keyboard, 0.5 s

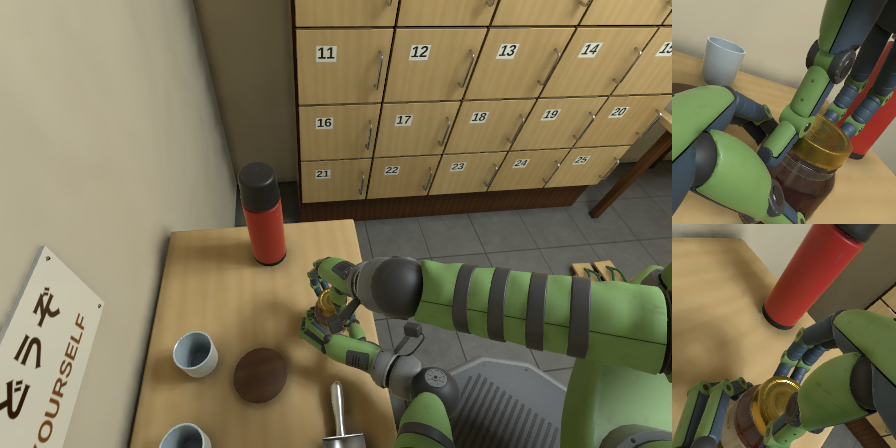R 27 627 298, 0 100 0, -56 0 83, 62, tips 14 3 146, 24 79 143, 6 81 144. L 28 688 308, -23 53 81, 97 14 19, 66, tips 13 -1 148, 23 -80 144, 6 -82 144. Camera 720, 4 78 62, 100 -5 0

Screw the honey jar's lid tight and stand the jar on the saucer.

R> a1 f1 s1 e10 x18 thumb 2 4 1 index 0 -3 0 middle 0 -3 0 L> x15
